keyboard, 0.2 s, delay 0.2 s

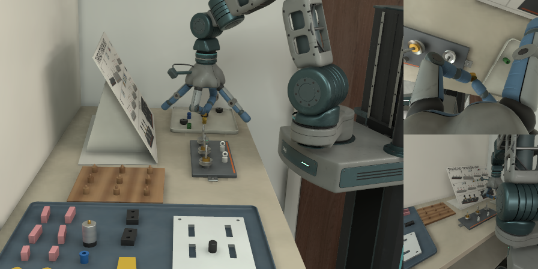R 24 433 1442, 1 100 0, 41 -1 91, 9, tips 0 -12 126, 125 0 137, 0 16 130, -128 0 134. Base. Camera 504, 1 32 95, 100 -4 0

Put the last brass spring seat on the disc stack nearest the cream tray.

> f2 s17 e1 x9
